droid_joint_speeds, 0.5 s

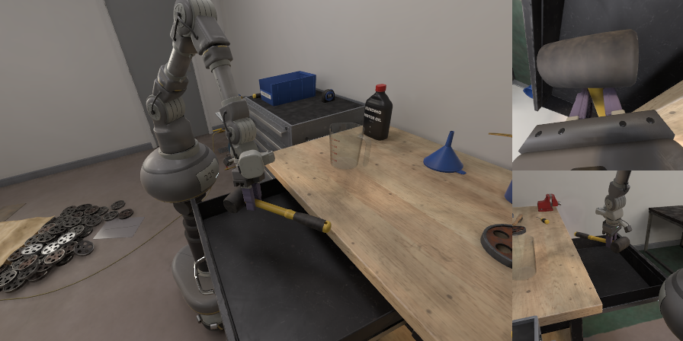R joints 6 37 -16 120 2 11 -12, 456 -191 940, 15 -22 -96, 15 97 -20, 24. Torso joints 189. Camera 757 -714 1417, -40 76 -51, 91 40 -12

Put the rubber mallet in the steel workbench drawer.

[-0.01, 0.52, 0.03, -0.16, 0.24, -0.25, 0.29, 1.00, 0.000]
